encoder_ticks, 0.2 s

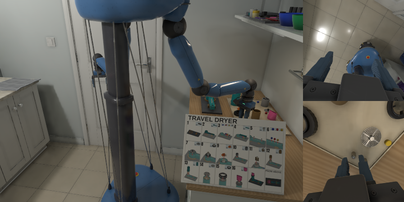R joints 28 21 73 0 -94 -19, 508 -444 877, 0 0 -100, -16 -99 0, 25. L joints 90 0 110 0 -110 -37, 80 564 928, 0 0 -100, 80 -60 0, 94. Torso joints 777. Base. Camera -721 -939 1547, 61 67 -42, 74 -67 0
2368,2289,2874,2049,982,1831,25,3072,2048,3300,2048,797,1625,94,777,0,0,2048

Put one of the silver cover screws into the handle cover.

2368,2290,2854,2049,1001,1832,25,3072,2048,3299,2048,797,1625,94,777,0,0,2048
